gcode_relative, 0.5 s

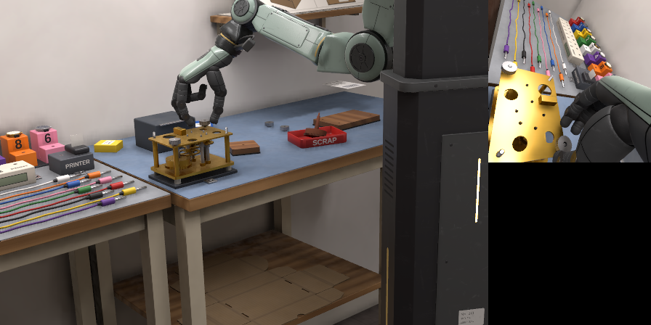R 416 392 116, 0 0 -100, 10 99 0, 35, tips 20 27 148, 31 82 150, 8 82 150, -13 49 78. Base. Camera -1269 537 510, 95 -14 -29, -15 -99 -4

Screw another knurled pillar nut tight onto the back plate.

G91 G1 X1.2 Y-0.6 Z1.0 A0.0 B0.0 C0.0 S32.0
M100 (thumb) -0.5 3.8 0.3
